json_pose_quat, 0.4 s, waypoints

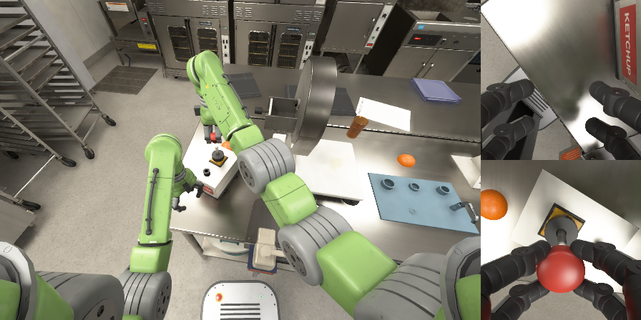R 606 89 259, 0 0 -100, -100 0 0, 15, tips 19 -15 146, 18 15 146, -18 17 145, -18 -17 145. L 406 181 162, 0 0 -100, 73 -68 0, 45, tips 18 31 147, 18 -30 146, -18 -31 147, -18 31 147. Base. Head 0 53. Camera 108 1 771, 60 -1 -80, -1 -100 0
{"right": {"position": [0.606, 0.089, 0.259], "rotation": [0.000, -0.709, 0.706, 0.000], "gripper": 0.015, "thumb": [0.019, -0.015, 0.146], "index": [0.018, 0.015, 0.146], "middle": [-0.018, 0.017, 0.145], "ring": [-0.018, -0.017, 0.145]}, "left": {"position": [0.406, 0.181, 0.162], "rotation": [0.000, -0.917, -0.399, 0.001], "gripper": 0.045, "thumb": [0.018, 0.031, 0.147], "index": [0.018, -0.030, 0.146], "middle": [-0.018, -0.031, 0.147], "ring": [-0.018, 0.031, 0.147]}, "base": [0.000, 0.000, 0.000], "head": [-0.009, 0.921]}

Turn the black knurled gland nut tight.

{"right": {"position": [0.605, 0.089, 0.247], "rotation": [-0.001, -0.709, 0.706, -0.001], "gripper": 0.000, "thumb": [0.017, 0.002, 0.137], "index": [0.023, -0.005, 0.139], "middle": [-0.012, -0.009, 0.131], "ring": [-0.010, 0.005, 0.137]}, "left": {"position": [0.406, 0.181, 0.161], "gripper": 0.046, "thumb": [0.019, 0.031, 0.147], "index": [0.018, -0.031, 0.146]}}
